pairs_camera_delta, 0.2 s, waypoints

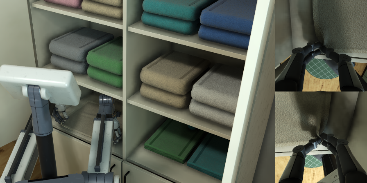R -121 251 1815, 11 85 52, 88 16 -45, 0, tips 0 -8 146, 12 7 148, -12 7 148. L -420 163 1952, 5 79 61, 88 26 -41, 0, tips 0 8 144, 12 -7 145, -12 -7 146. Camera 2026, 2 -86 -51

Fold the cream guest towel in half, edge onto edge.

R: position x=+4 y=-13 z=-1 rotation rx=+1.6 ry=+4.5 rz=-7.7 thumb thumb_x=+0 thumb_y=+17 thumb_z=-8 index index_x=+0 index_y=-14 index_z=-7 middle middle_x=+0 middle_y=-14 middle_z=-7 | L: position x=+2 y=-13 z=-1 rotation rx=+8.6 ry=+3.4 rz=-3.4 thumb thumb_x=+0 thumb_y=-10 thumb_z=-4 index index_x=+0 index_y=+7 index_z=-3 middle middle_x=+0 middle_y=+8 middle_z=-3
